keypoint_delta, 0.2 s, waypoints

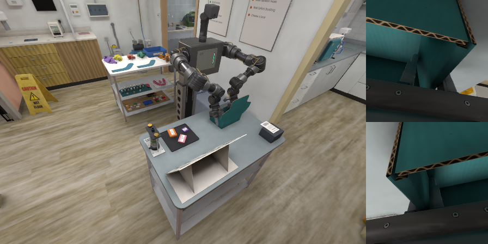R 319 817 921, 25 90 -36, 83 -1 55, 9. L 486 810 1034, 22 91 -35, 84 1 55, 32. Base. Camera 1659, 3 66 75, 100 -4 0

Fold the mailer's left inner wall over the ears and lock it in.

R499502500508497501494498492 L503502498467507497520508531 B500500500
